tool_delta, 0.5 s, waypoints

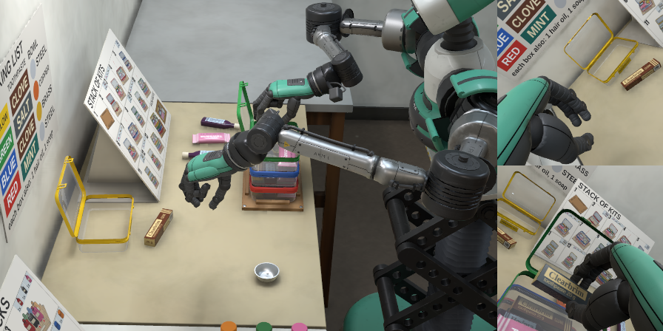R 58 900 1597, -39 92 -1, -92 -39 7, 20, tips 15 29 124, 24 64 125, 7 64 125, -10 43 56, -22 42 50. L -71 870 1241, -9 100 4, 94 10 -32, 15, tips 15 -32 124, 24 -62 125, 7 -62 125, -10 -40 66, -22 -39 59. Base. Camera 1075, 1 54 84, 100 -1 0

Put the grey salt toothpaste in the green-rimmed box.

R496495505500500500485t503521493i498490497m499491496r500500500l500500500 L500500500500500500501t500500500i500500500m500500500r500500500l500500500
